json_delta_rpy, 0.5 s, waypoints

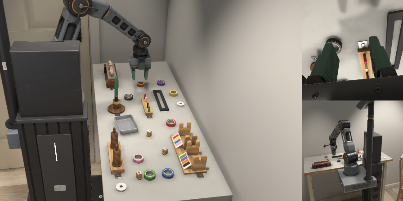R 171 -371 945, 0 1 -100, 3 -100 -1, 48. Base. Camera -1325 -166 1729, 84 -15 -52, -15 -99 5

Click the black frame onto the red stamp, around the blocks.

{"arm": {"position": {"x": -57.2, "y": -90.8, "z": -45.4}, "rotation": {"roll": -0.1, "pitch": 0.4, "yaw": -0.1}, "grip": 0.66}, "base": {"forward": 0.7, "left": 0.0, "turn_left": 0.0}}
